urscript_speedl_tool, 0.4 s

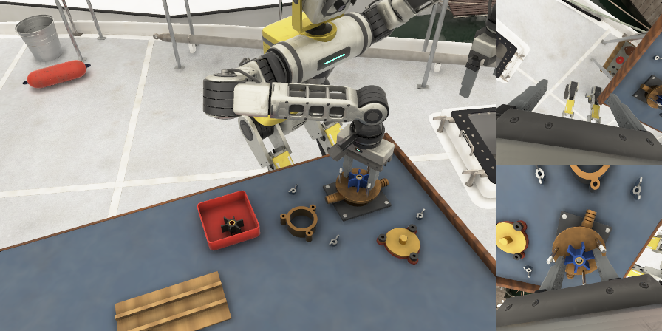R 196 733 649, 0 100 0, -74 0 67, 51. L 488 601 804, 0 100 0, -83 0 -56, 110. Base. Camera 1642, -6 72 69, 100 8 0

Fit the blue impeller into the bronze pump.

speedl(in_tool([0.001, 0.000, 0.001, 0.00, 0.00, 0.00]), a=5) # right
rq_move(113) # right
speedl(in_tool([0.000, 0.000, 0.000, 0.00, 0.00, 0.00]), a=5) # left
rq_move(0) # left
set_base([0.000, 0.000, 0.000])
